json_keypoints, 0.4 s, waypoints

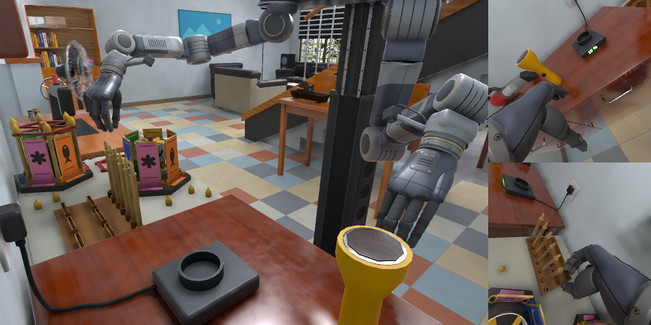R 612 -298 972, 2 2 -100, 75 66 3, 20, tips 14 29 125, 24 64 125, 6 64 125, -10 40 66, -22 40 59. L 351 379 894, 0 0 -100, -100 0 0, 96, tips 15 12 123, 21 -106 124, 4 -106 125, -13 -107 122, -28 -104 102. Base. Camera 829 547 1181, -59 -72 -37, -78 63 1
{"right": {"points": [609.6, -300.3, 1092.4, 597.2, -311.3, 971.9, 627.2, -285.1, 972.9], "thumb": [14.5, 29.1, 124.6], "index": [23.9, 64.0, 125.2], "middle": [5.9, 63.8, 125.4], "ring": [-9.9, 40.0, 65.7], "little": [-21.7, 39.5, 59.2]}, "left": {"points": [350.9, 378.7, 1013.7, 292.6, 378.8, 893.8, 408.6, 378.9, 893.5], "thumb": [15.1, 12.0, 123.1], "index": [21.1, -105.7, 124.2], "middle": [4.0, -106.2, 125.3], "ring": [-12.5, -106.9, 121.5], "little": [-28.1, -104.4, 102.2]}, "base": [0.0, 0.0, 0.000]}

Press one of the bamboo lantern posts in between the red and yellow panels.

{"right": {"points": [634.4, -279.9, 1083.0, 621.9, -290.8, 962.5, 652.3, -265.2, 963.6], "thumb": [14.6, 28.8, 124.7], "index": [23.8, 63.2, 125.2], "middle": [5.9, 63.9, 125.4], "ring": [-9.9, 39.9, 65.7], "little": [-21.6, 39.5, 59.3]}, "left": {"points": [350.9, 378.8, 1013.7, 292.6, 378.8, 893.9, 408.6, 378.8, 893.5]}, "base": [0.0, -0.2, 0.000]}
